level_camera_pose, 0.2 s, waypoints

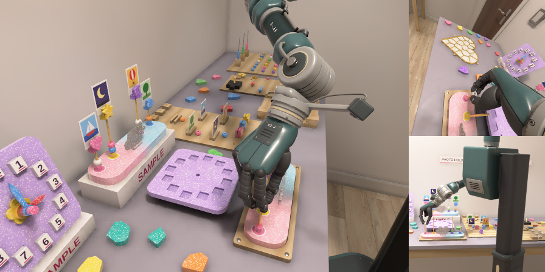R 104 338 346, 4 100 -7, -77 -2 -63, 7, tips 15 35 124, 24 56 125, 7 58 125, -10 43 56, -22 42 51. Base. Camera 1255, 0 52 86, 100 -1 0
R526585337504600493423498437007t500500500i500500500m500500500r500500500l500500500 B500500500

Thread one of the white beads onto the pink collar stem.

R526585337504600493423498437000t502508497i499495499m500496498
